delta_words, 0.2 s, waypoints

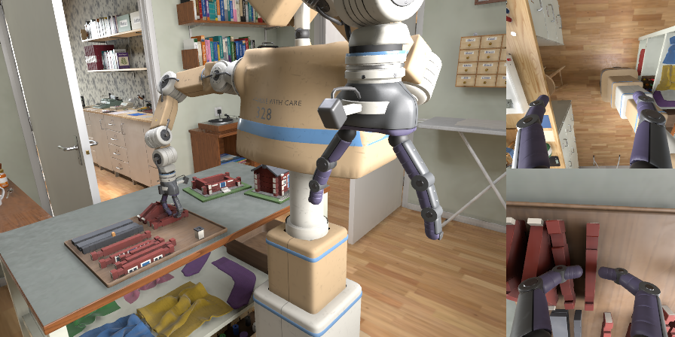R -330 550 1203, 0 100 0, 70 0 -71, 21, tips 0 -19 130, 0 18 131. L 127 176 382, 0 100 0, -71 0 71, 126, tips 0 75 146, 0 -74 147. Base. Camera 575, -2 30 95, 100 5 0

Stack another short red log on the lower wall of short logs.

R near 1 tipaway 0 close 2t500503500i500498500 L right 0 B500500500
